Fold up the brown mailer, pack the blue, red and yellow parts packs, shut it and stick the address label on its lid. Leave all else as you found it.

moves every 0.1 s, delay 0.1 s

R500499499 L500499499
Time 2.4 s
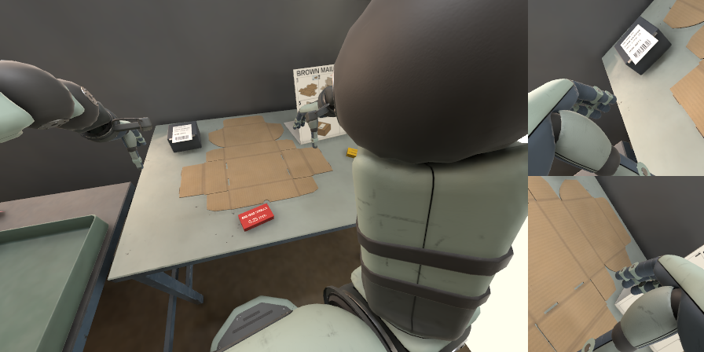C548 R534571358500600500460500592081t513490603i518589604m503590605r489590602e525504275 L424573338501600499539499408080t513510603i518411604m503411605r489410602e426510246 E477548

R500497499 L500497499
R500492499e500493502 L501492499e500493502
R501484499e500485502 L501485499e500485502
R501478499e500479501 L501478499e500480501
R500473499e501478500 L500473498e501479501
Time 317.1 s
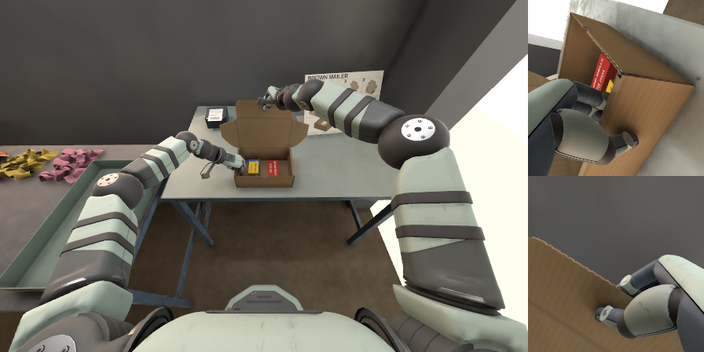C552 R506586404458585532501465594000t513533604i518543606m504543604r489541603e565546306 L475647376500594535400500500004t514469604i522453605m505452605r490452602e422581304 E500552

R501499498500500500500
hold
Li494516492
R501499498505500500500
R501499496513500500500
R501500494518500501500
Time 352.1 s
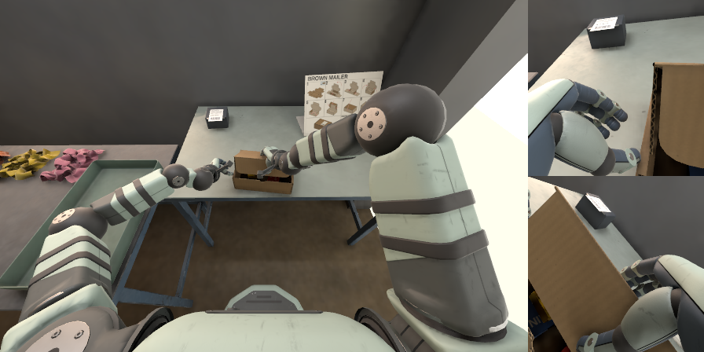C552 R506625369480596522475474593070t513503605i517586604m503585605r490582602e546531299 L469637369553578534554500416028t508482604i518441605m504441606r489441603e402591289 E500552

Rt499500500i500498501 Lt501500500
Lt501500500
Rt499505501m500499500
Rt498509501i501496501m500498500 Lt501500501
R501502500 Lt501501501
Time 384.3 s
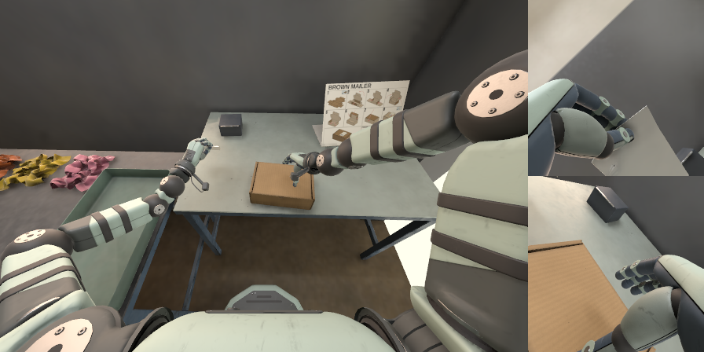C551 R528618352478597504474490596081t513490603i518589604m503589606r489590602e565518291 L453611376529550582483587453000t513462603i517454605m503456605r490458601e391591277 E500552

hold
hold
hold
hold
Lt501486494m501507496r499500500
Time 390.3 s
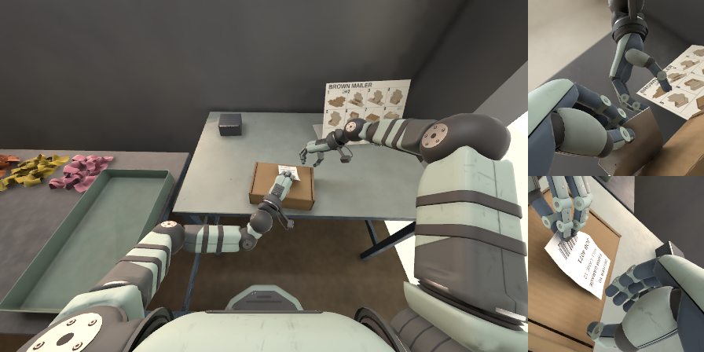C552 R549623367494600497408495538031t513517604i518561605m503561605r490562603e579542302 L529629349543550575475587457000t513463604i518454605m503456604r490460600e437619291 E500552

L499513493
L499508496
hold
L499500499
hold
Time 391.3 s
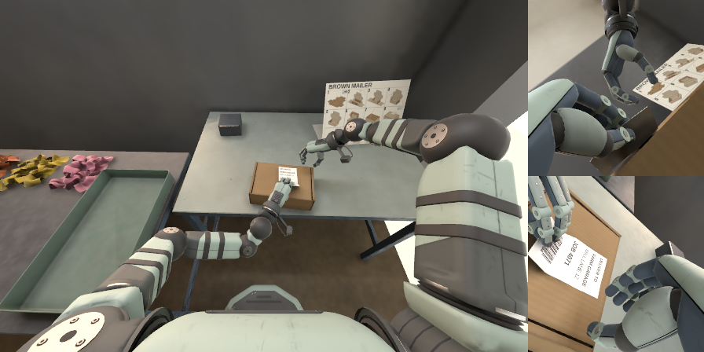C552 R549623367494600497408495538031t513517604i518561605m503561605r490562603e579542302 L529634347543550575475587457000t513463604i518454605m503456604r490460600e438622288 E500552

L499496499r500498500
Lt500501500i500499500m500498500
Li500498500r500498500
L500499499t499506500i500495500m500495500r500494501
Lt499510500i500494500m500494500r500492501
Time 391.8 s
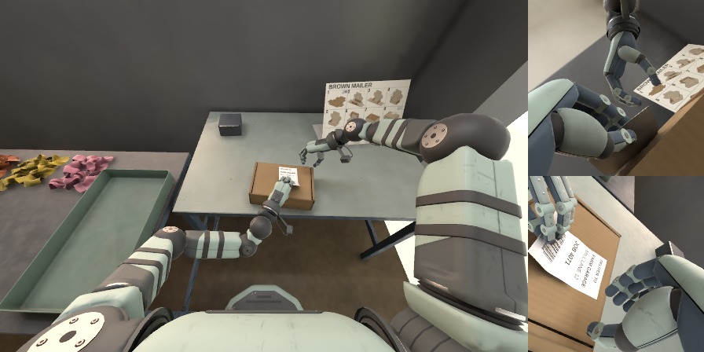C552 R549623367494600497408495538031t513517604i518561605m503561605r490562603e579542302 L529633347543550576475587457000t514465604i518452605m503454605r490458600e437621289 E500552

Lt499511500i500496500r500491501
Lt499509500i500499500m500496501r500494501
Lt499506500
Lt499504500r500498501
Lt499502500i499500500
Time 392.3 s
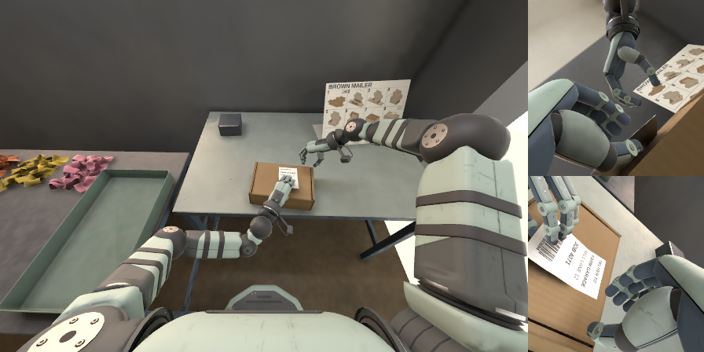C552 R549623367494600497408495538031t513517604i518561605m503561605r490562603e579542302 L529633347543550575475587457017t513477604i518447605m503448605r490448602e437621289 E500552

R490501497 Lt499500500
R475505495 Lt499499500
R464508494 Lt499498500
R461510494 Lt499498500
R465514494 Lt499498500
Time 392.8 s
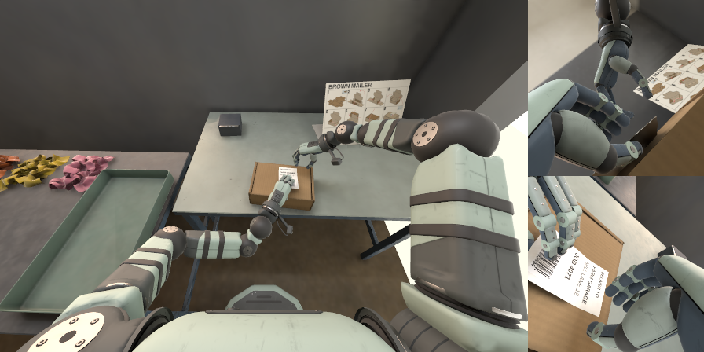C552 R540625366494600497408495538031t513517604i518561605m504561605r490562603e574541303 L529633347543550576475587457017t513477604i517447605m503447605r490447602e437621289 E500552

R473521493 Lt499498500
R484522495 Lt499498500
R493516497500499500500
R498510499
R499509498 Lt499499500
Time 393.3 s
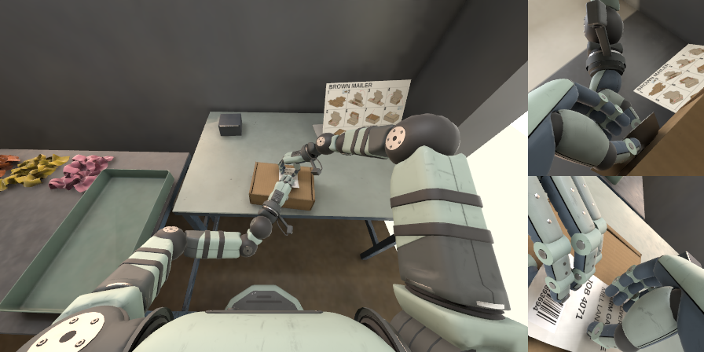C552 R529635364494600496407496537031t513517604i518561605m504561605r490562603e567545306 L529633347543550575476587457015t513475604i517447605m503447605r490447602e438621289 E500552

R500510498 L499499499500500500500
Rt499501501 Lt500498500
Rt499502501m500501500 Lt500497500
Lt500498500
L500500500t501500500
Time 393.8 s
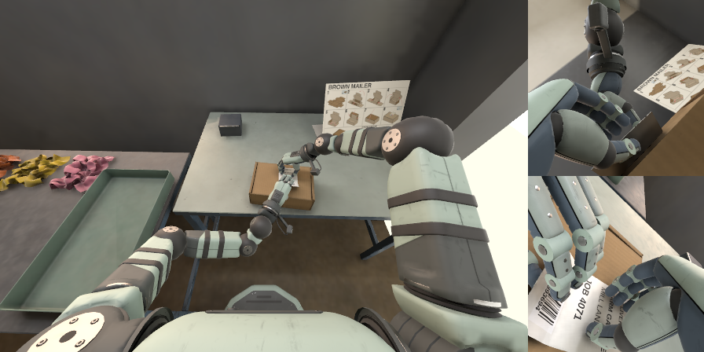C552 R529635365494600497407496537032t513516604i518561605m504560605r490562603e567546307 L529633348543550576476587457014t512474605i517447605m503447605r490447602e438621290 E500552

L500498496t501504500i500497500m500497500r500497500
L499495489t501507500i500494500m500494500r500494500
Rt499503500 L497493484t500510500i500491500m500491500r500491500
L497492482t500511500i500489500m500489500r500491500
L498492482t500512500i500489500m500489500r500490500
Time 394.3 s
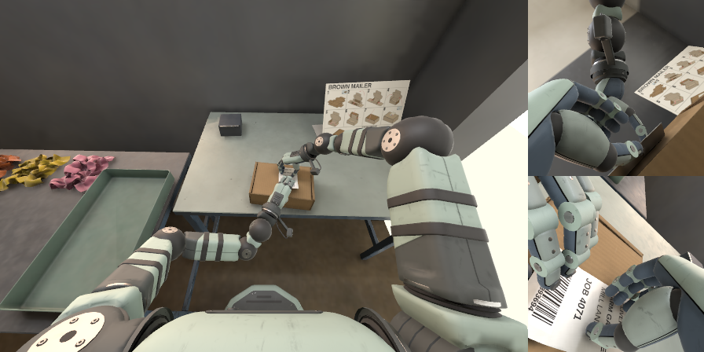C552 R529635366495600497407496537032t513517605i518561605m504561605r490562603e566546307 L528631344543550575475587457025t513479605i517442605m503442605r490441602e437622289 E500552

Rt498503500 L498491483t500512500i500489500m500489500r500489500e498505494
L498491483t500512500i500489500m500489500r500487500
L497490484t500512500i500489500m501489500r500488500
Rt498504500 L494491488500504501500t500512500i500489500m501489500r500488500
L489492495499511501500t500511499i500490500m500489500r500489500
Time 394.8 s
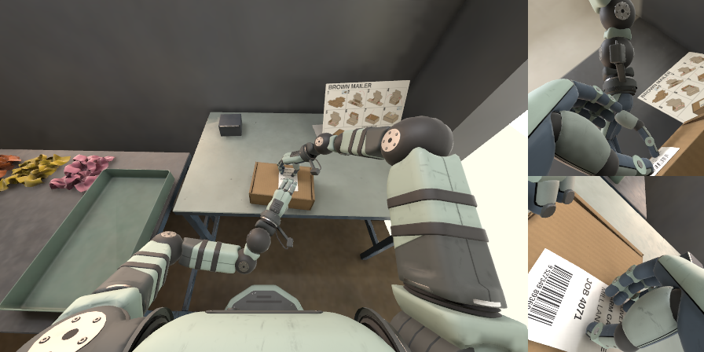C552 R529635366495600497407496537032t513517604i518561605m504561605r490562603e566547308 L527627334543550575475587457060t513497605i517424606m503424606r490424603e435624287 E500552

L484493501499515502500t500509498i500493499m500489499r500490499
L481494503498517502500i500494499
L479494503498517502500m500496500
L477495504498517503500
L471496506498517503500t500501500
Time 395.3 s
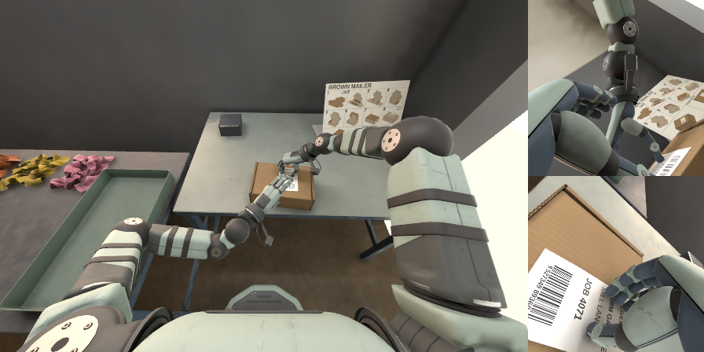C552 R529635366495600497407497537032t513517605i518561605m504561605r490562603e567547308 L519623333558553562462585463080t512510603i517412604m503410605r490411602e415608291 E500552

L464496509497517503500e460461487
Rt498505500 L457497512497517502500
L453498514497516502500
L452498515498516502500
L453497515498516502500
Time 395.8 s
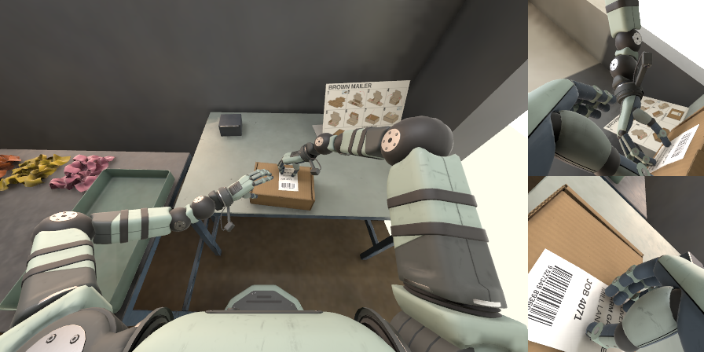C552 R529635366495600497407497537032t513517605i518561605m504561605r490562603e567547308 L500621337571558540449582474080t512511603i517411604m503410605r490410602e396588285 E500552

L453497515498516502500
L453498514498515503500
Rt498506499 L464499511498512502500
L483499505499506501500
L497499501
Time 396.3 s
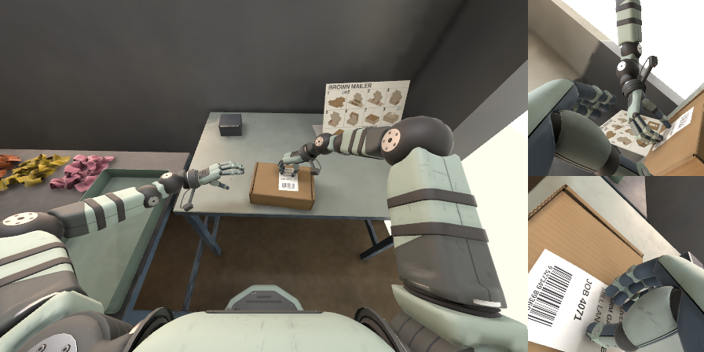C552 R529635365495600497407497537032t513517605i518561605m504561605r490562603e567546308 L476620344577561518440579486080t512511603i517411604m503410605r490410602e391580281 E500552

L501500500
Rt498507499
R500509495
R499506488500501501500m500499500
R498505482
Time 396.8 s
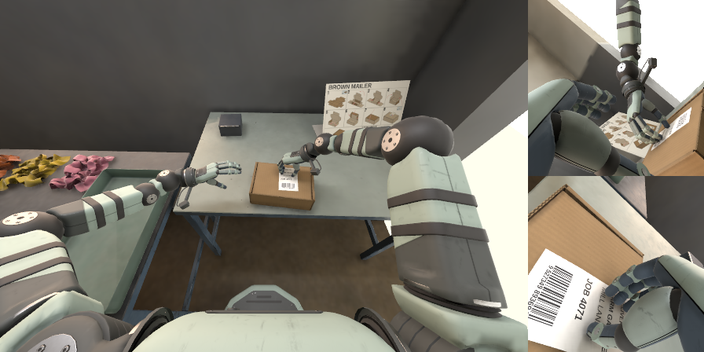C552 R529635365495600497407497537031t512517604i518561605m504562605r490562603e567546307 L475620344577562517440579487080t512511603i517411604m503410605r490410602e391580281 E500552

R497505479t503505500
R498504477t505502501
R499503477t506499501
R499503477t506496502
R499503478t504495501m500501501
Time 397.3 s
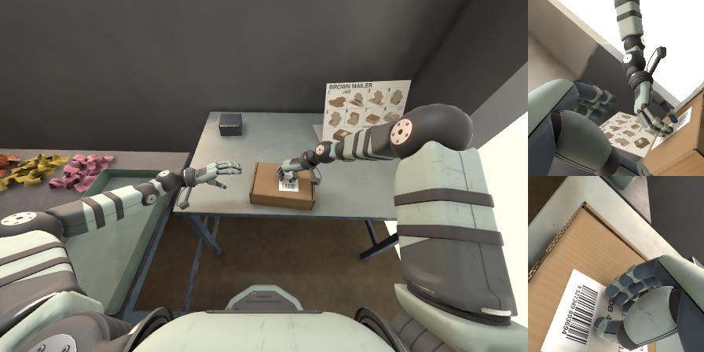C552 R527636355494600497408496538024t511524604i518561605m503560605r490562603e566539304 L475620343577562517440579487080t512511603i517411604m503410605r490410602e391580280 E500552

R499504479t504494501
R500505479t503493501
R500506483t503493501
Rt503492501
hold
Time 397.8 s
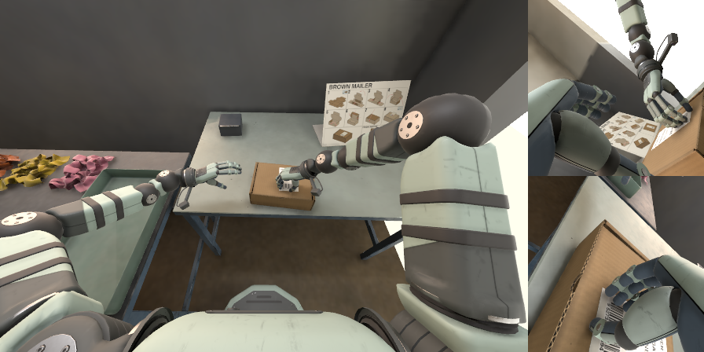C552 R526636346494600498407495538027t512521604i518561605m503561605r490562603e565535302 L475620343577562517440579487080t512511603i517411604m503410605r490410602e391580280 E500552

Rt503493501
Rt503493501
R506495495t503489501i500503500m500505500r500502499
R510475493t503484500i500507500m500509500r500506499
R520463489t500487500i500510500m500511500r500509500
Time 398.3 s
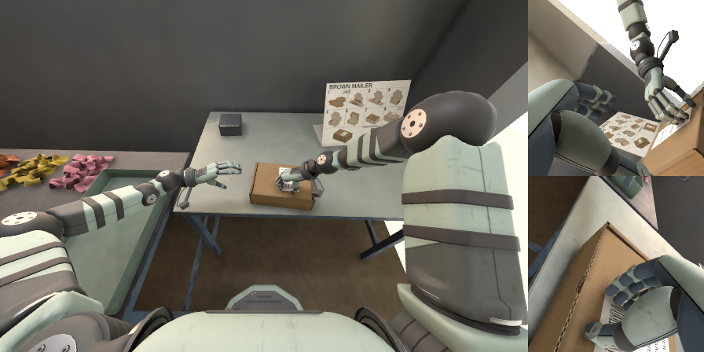C552 R527634345494600497407496538037t515513605i518562605m503563605r490563602e565534301 L475621343577562517440579487080t512511603i517411604m503410605r490410602e391580280 E500552

R534468482t498492499i500511500m500510500r500511500
R544478477t497494500i500511500m500510500r500511500
R548483477500500500500t498493500i500511500m500510500r500511500
R548485477t499491500i500510500m500511500r500511500
R548485477t500490499i500508500m500511500r500508500
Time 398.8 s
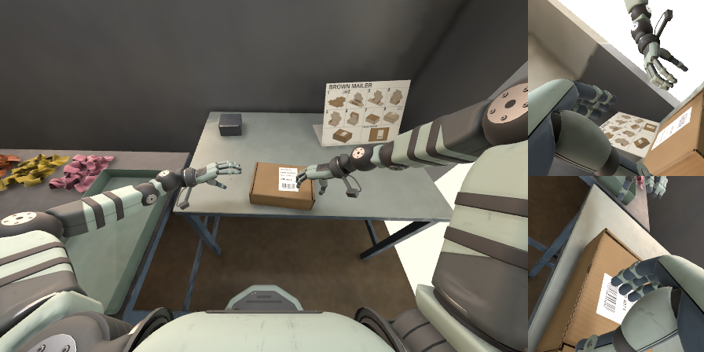C552 R546620335494600497408495538068t513499605i518580606m503579605r489580602e576521289 L475620343577562517440579487080t512511603i517411604m503410605r490410602e391580280 E500552

R547484476t500492499i500507499m500509500r500509500
R547484476i500505499m500505500r500506500
R537488481
R518494490
hold
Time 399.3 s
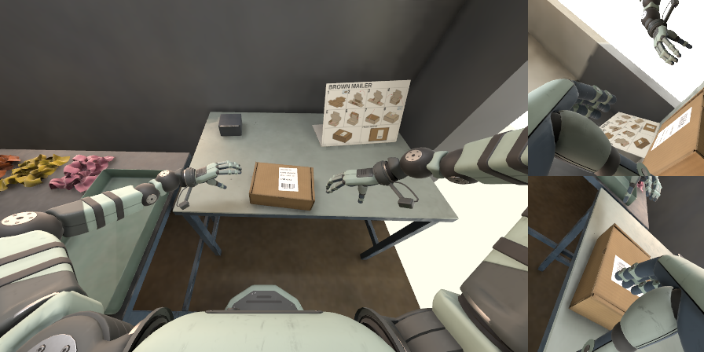C552 R568613324493600497407495538081t513490603i518588605m503589605r489590602e587515277 L475620343577562517440579487080t512511603i517411604m503410605r490410602e391580280 E500552

hold
hold
hold
hold
hold
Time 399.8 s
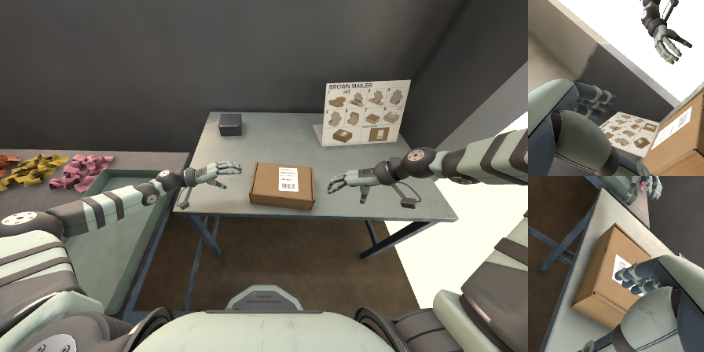C552 R568613324494600497407495537081t513489603i518588605m503589605r489590602e587515276 L475620343577562517440579487080t512511603i517411604m503410605r490410602e391580280 E500552

hold
hold
hold
hold
hold
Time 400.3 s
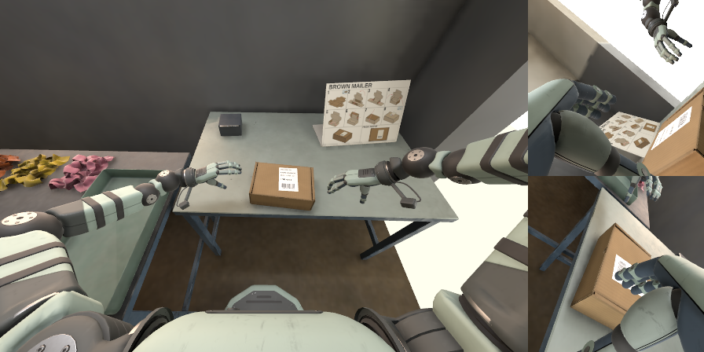C552 R568613324494600497407496538081t513489603i518588605m503589605r489590602e587515276 L475620343577562517440579487080t512511603i517411604m503410605r490410602e391580280 E500552

hold
hold
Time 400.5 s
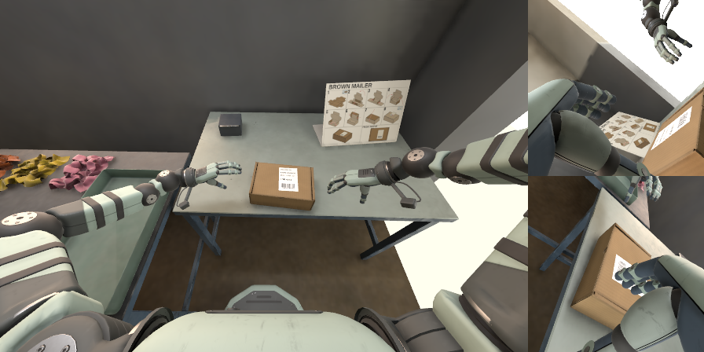C552 R568613324494600497407495538081t513489603i518588605m503589605r489590602e587515276 L475620343577562517440579487080t512511603i517411604m503410605r490410602e391580280 E500552

hold
hold
hold
hold
hold
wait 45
done
